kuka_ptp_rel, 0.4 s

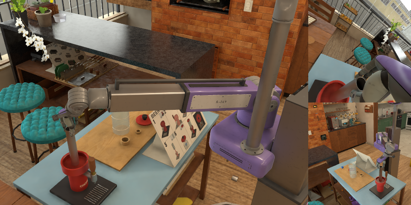R joints -62 98 257 -34 -84 68, 503 652 333, 0 1 -100, 99 -11 0, 26, tips 15 26 122, 21 66 123, 4 67 123, -13 61 119, -28 63 108. Torso joints 712. Base. Camera -422 1083 1096, 60 -59 -54, -70 -72 1

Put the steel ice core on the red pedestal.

PTP_REL {A1 -0.75, A2 -0.51, A3 45.6, A4 -2.54, A5 -14.26, A6 19.95}
GRIP(11.7)
SET_thumb({thumb_x -0.2, thumb_y -10.0, thumb_z 4.3})
SET_index({index_x 0.9, index_y 6.7, index_z 2.3})
SET_middle({middle_x -0.4, middle_y 4.9, middle_z 2.2})
